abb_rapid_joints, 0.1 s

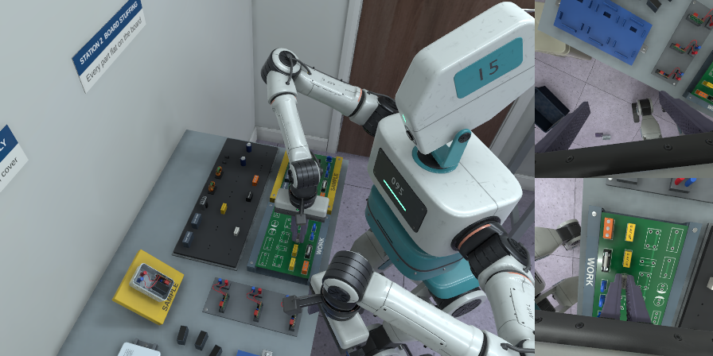R joints 119 28 -112 120 -71 71 29, 348 -87 30, 0 0 -100, 82 -57 0, 9. L joints 127 48 -102 97 -64 102 -131, 436 251 190, 0 0 -100, 0 -100 0, 128. Torso joints 256. Base. Camera 659 508 1040, -23 -62 -75, -94 34 0
T_ROB_R: MoveAbsJ [119.2,27.9,-112.1,120.2,-70.6,71.5,29.1], vmax, fine, tool0;
T_ROB_R: g_MoveTo 8.9;
T_ROB_L: MoveAbsJ [126.7,47.9,-102.3,96.5,-64.0,102.4,-131.1], vmax, fine, tool0;
T_ROB_L: g_MoveTo 128.0;
Set_torso [256.1];
Set_base [0.0,0.0,0.0];

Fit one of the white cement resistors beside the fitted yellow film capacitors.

T_ROB_R: MoveAbsJ [118.9,27.8,-112.5,120.3,-71.2,71.1,29.3], vmax, fine, tool0;
T_ROB_R: g_MoveTo 23.9;
Set_base [-0.1,0.0,0.0];
